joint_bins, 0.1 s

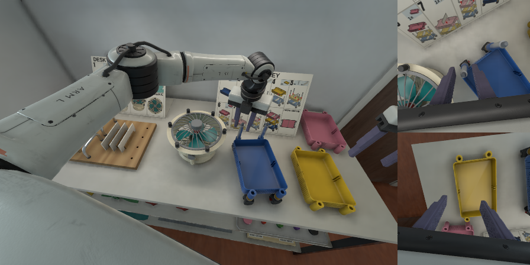R joints 94 41 -97 59 -85 88 -162, 588 -356 198, 0 0 -100, 0 100 0, 75. L joints 90 7 -99 58 -92 75 -133, 609 37 162, 18 -1 -98, -10 -100 0, 38. Torso joints 371. Base. Head 23 48. Camera 143 31 598, 62 26 -74, 39 -92 0

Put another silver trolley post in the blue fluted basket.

128 128 128 128 128 128 128 150 135 131 131 131 132 136 131 75 128 128 128 128 128 128
